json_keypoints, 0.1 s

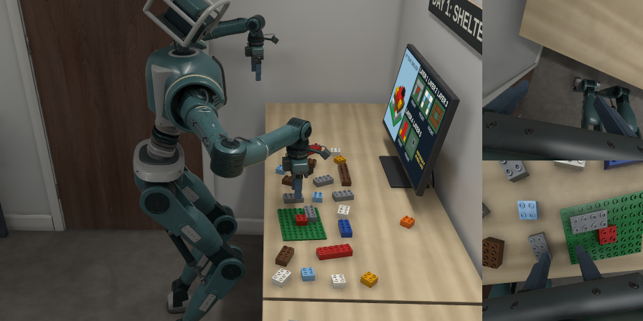R 346 -339 68, 1 -1 -100, -6 -100 1, 44. L 332 398 202, 1 0 -100, 0 -100 0, 110. Base. Camera 3 -1720 934, 11 87 -47, 99 -13 -1
{"right": {"points": [344.8, -337.6, 188.4, 347.7, -307.2, 68.1, 343.9, -370.6, 68.8]}, "left": {"points": [330.9, 398.0, 321.6, 331.6, 333.4, 201.4, 331.6, 463.4, 201.8]}, "base": [0.0, 0.0, 0.000]}

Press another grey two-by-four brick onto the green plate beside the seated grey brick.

{"right": {"points": [346.9, -302.5, 182.7, 348.9, -271.7, 62.5, 346.0, -335.2, 63.0]}, "left": {"points": [331.0, 398.1, 321.7, 331.8, 333.4, 201.6, 331.8, 463.4, 201.9]}, "base": [-0.1, 0.0, 0.000]}
